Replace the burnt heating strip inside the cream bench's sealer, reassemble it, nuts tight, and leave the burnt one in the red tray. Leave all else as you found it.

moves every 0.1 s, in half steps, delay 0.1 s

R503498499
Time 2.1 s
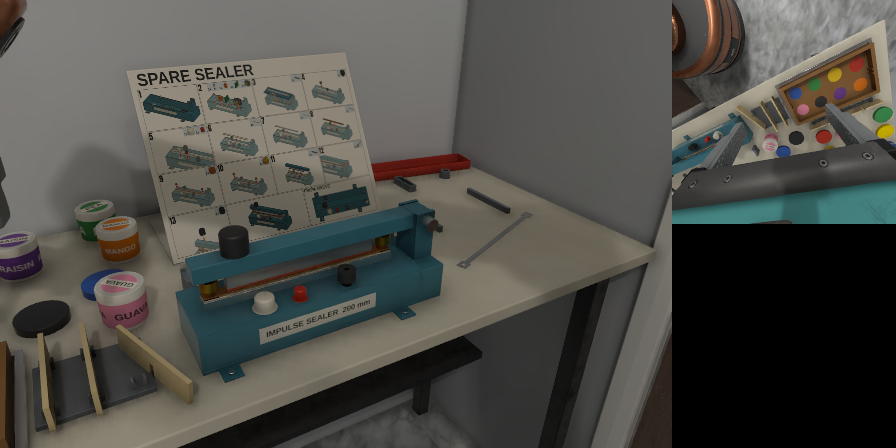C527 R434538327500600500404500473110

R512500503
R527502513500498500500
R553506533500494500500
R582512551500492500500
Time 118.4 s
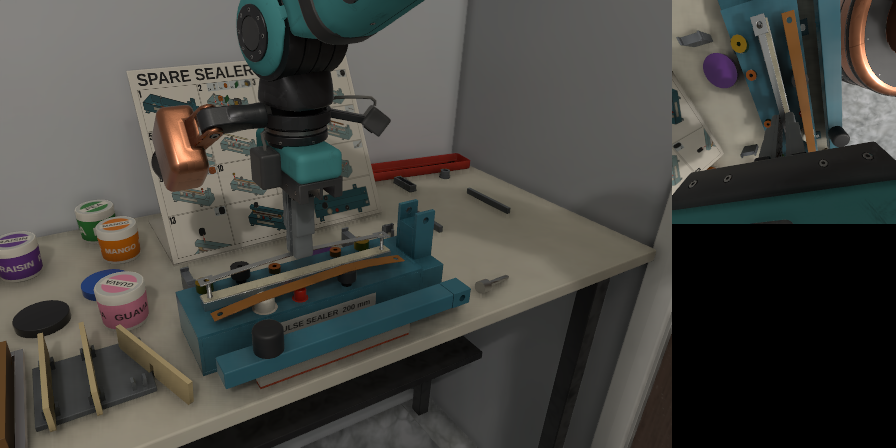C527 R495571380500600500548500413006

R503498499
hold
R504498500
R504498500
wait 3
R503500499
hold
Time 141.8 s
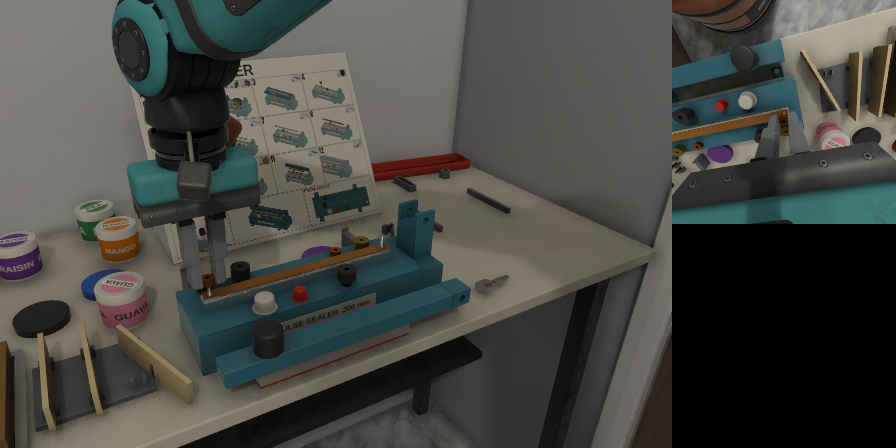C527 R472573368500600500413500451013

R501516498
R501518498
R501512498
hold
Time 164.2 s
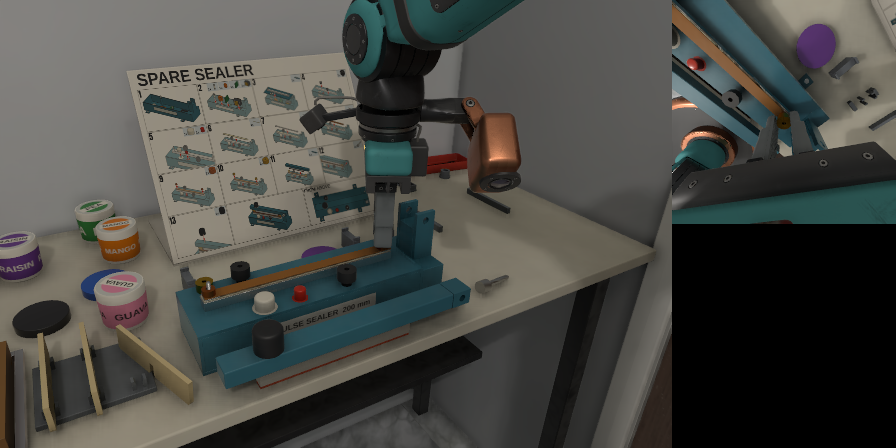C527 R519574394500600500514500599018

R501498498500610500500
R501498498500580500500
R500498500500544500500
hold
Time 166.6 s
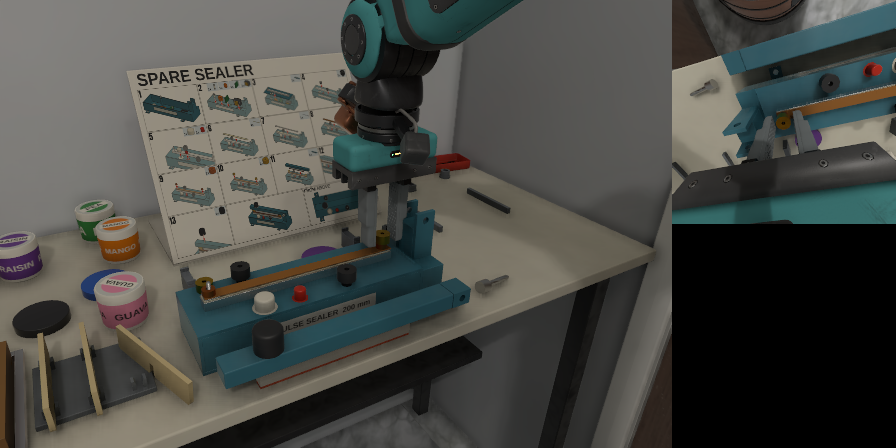C527 R519574394500600500417500445026

R503496499499358502500
R503496499499358502500
R503498499500360500500
R501498498500360500500
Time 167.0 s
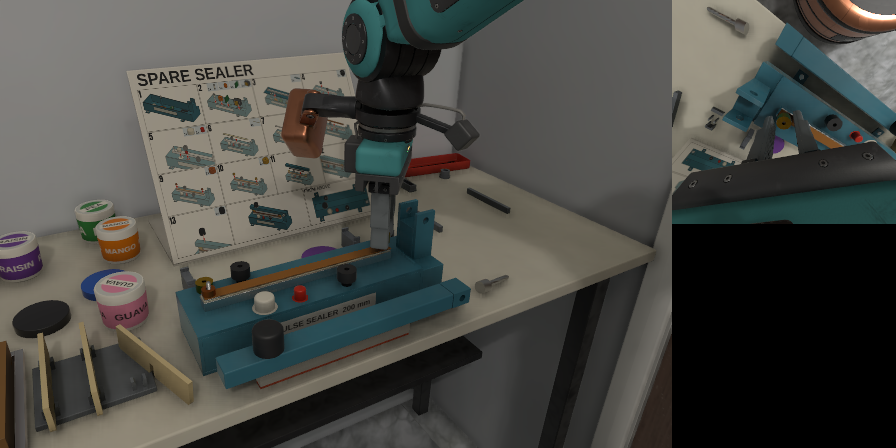C527 R519574394500600500486500401026

R500498500500360500500
R500498500500360500500
R500498500500360500500
R501498498500358500500
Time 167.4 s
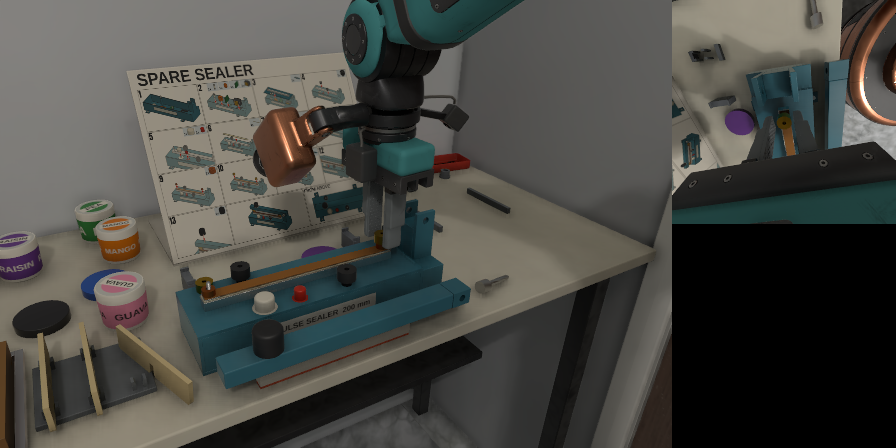C527 R519574394500600501564501423026

R501498498498358499500
R501498498498364499500
R501498498498388499500
R501498498500422500474
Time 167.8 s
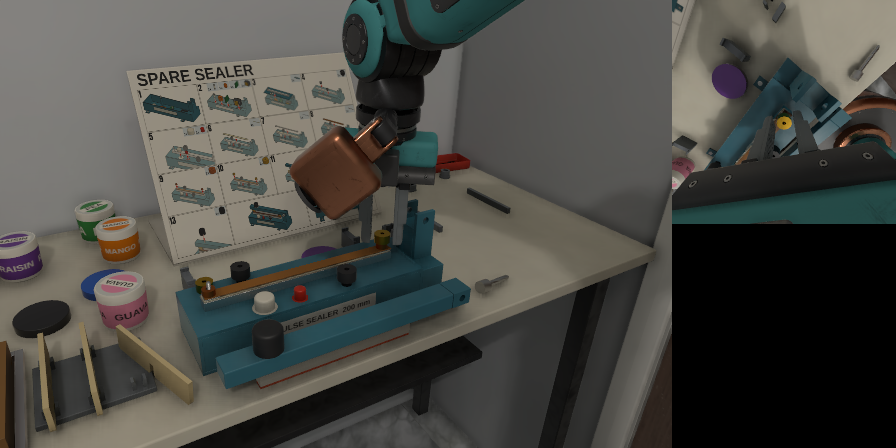C527 R519574394500600500600500494026

R501498498500474500500
R501498498500520500500
R501498498500572500500
R501498498500608500500
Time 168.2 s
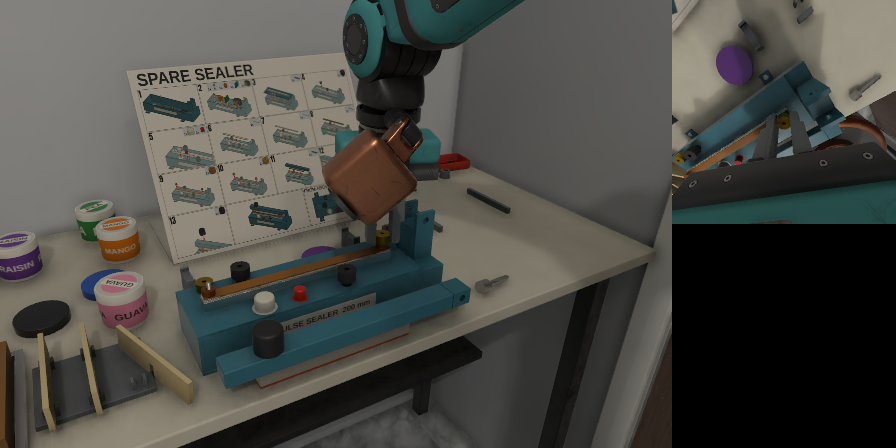C527 R519574394500600500600500509017

R501498498500632500500
R501498498500640500500
R501498498500640500500
R501498498500640500500
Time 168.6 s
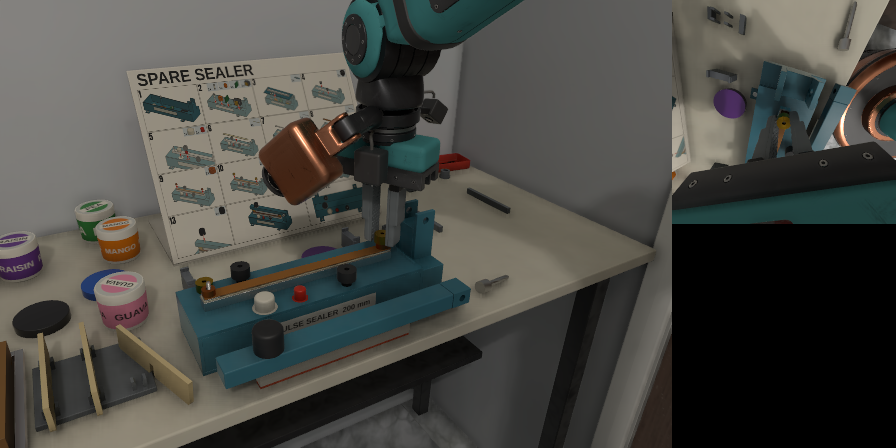C527 R519574394500600500578500438017

R501498498502640501500
R501498498502642501500
R501498498502642501500
R501498498500642500500
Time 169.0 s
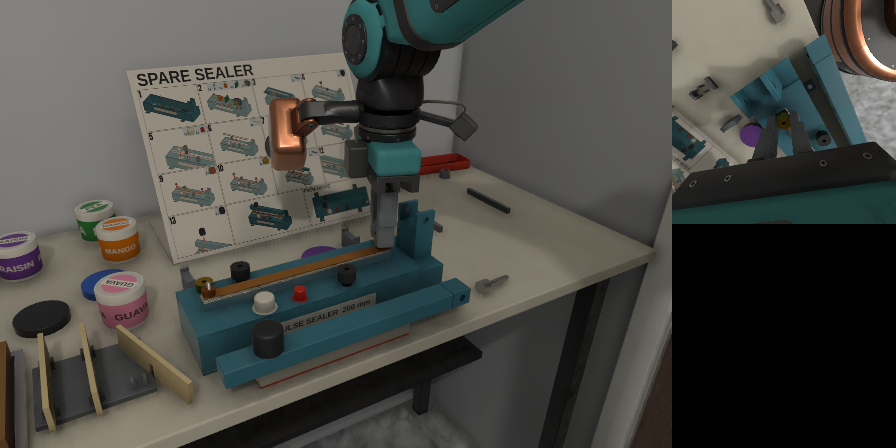C527 R519574394500600500507500400017

R501498498500640500500
R501498498500640500500
R501498498500640500500
R501498498500642500500
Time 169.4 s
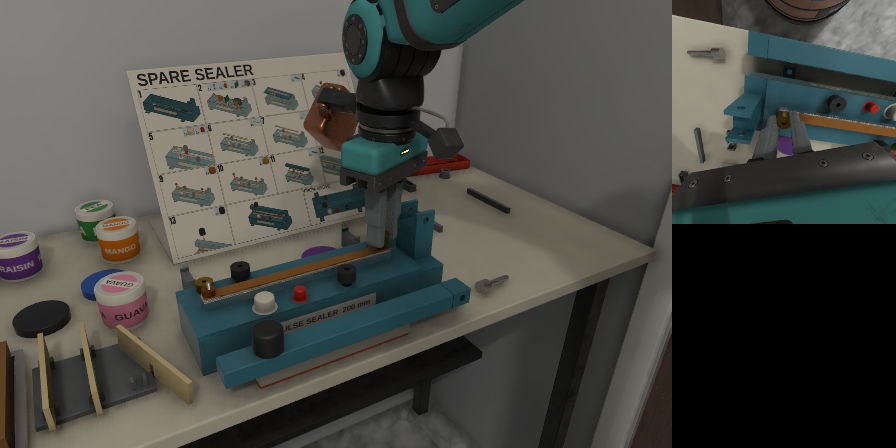C527 R519574394500600500431500428017

R501498498500642500500
R501498498500642500500
R501498498500640500500
R501498498500640500500
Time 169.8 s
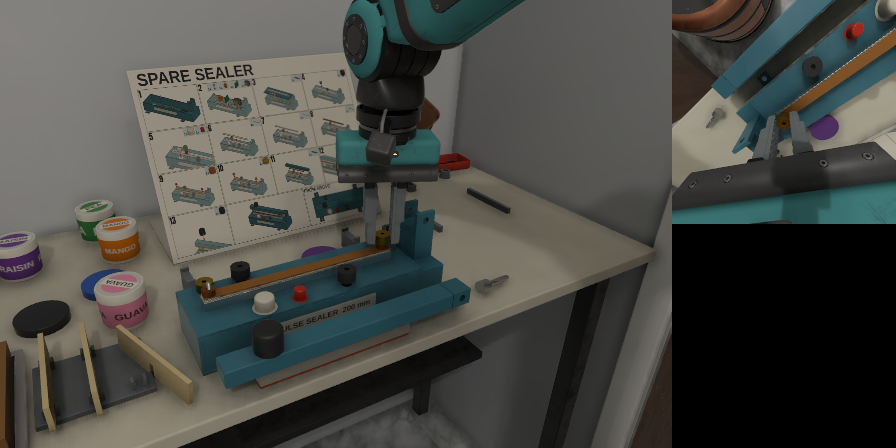C527 R519574394500600500400500504017

R501498498500640500500
R501498498500642500500
R501498498500642500500
R501498498500642500500
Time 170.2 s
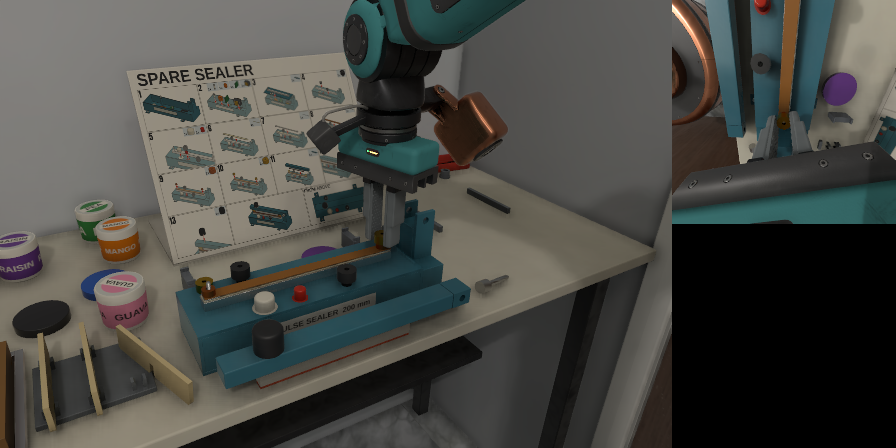C527 R519574394500600500436500577017

R501498498500640500500
R501498498500640500500
R501498498500640500500
R501498498500636500500
